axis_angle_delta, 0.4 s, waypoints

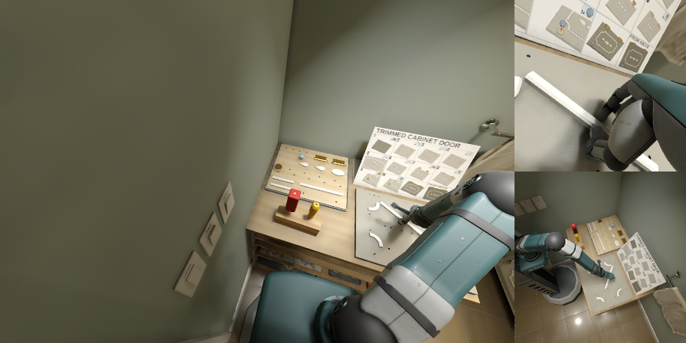R 552 -326 26, 3 4 -100, 77 -63 0, 3, tips 18 33 107, 19 58 108, 6 45 63. Base. Camera 12 194 837, 60 17 -78, 28 -96 0

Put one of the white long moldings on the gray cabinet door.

position: 0.4 -0.4 0.0; rotation: -0.51 0.34 0.79 3.8; gripper: 0.1; thumb: 0.0 0.5 -0.3; index: 0.1 -0.7 -0.3; middle: 0.0 0.0 0.0
base: 0.0 0.0 -0.1
